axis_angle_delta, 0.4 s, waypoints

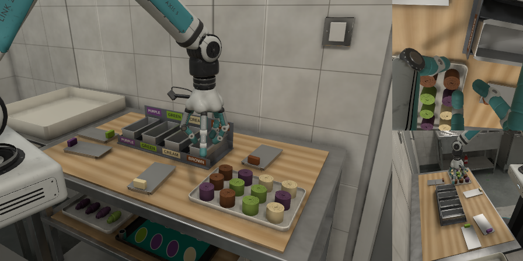R 574 -72 121, 2 1 -100, 85 -52 1, 43, tips 0 -30 145, 112 -36 130, 17 24 145, -17 24 146, -110 -36 132. Base. Camera -31 -641 492, 65 65 -39, 70 -71 -2

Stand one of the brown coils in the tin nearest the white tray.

position: -4.6 -8.8 -0.1; rotation: -0.03 0.03 1.00 25.4; gripper: 4.7; thumb: 0.0 -0.2 0.1; index: 0.0 0.0 0.0; middle: 0.2 0.1 0.1; ring: -0.1 0.2 0.1; little: -0.4 -0.1 -0.4
base: 0.0 0.0 0.0
